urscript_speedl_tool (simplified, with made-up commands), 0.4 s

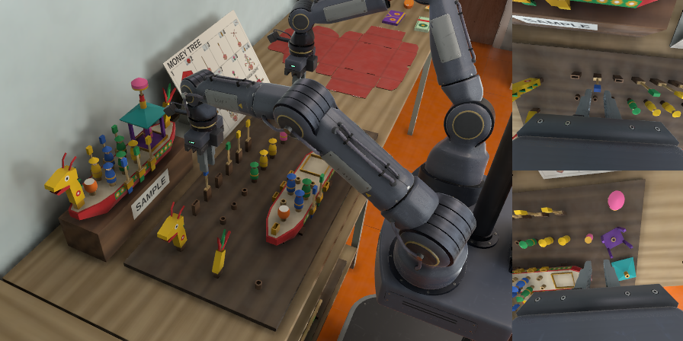R 123 771 1258, 0 100 0, 44 0 90, 22. L -123 826 997, 1 100 0, 44 -1 90, 22. Base. Camera 1746, 0 65 76, 100 0 0

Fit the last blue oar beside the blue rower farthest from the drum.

right: speedl(in_tool([-0.001, 0.000, -0.001, 0.00, 0.00, 0.00]), a=5)
right: rq_move(204)
left: speedl(in_tool([0.010, -0.003, 0.000, 0.00, 0.01, 0.00]), a=5)
left: rq_move(203)
set_base([0.000, 0.000, 0.000])
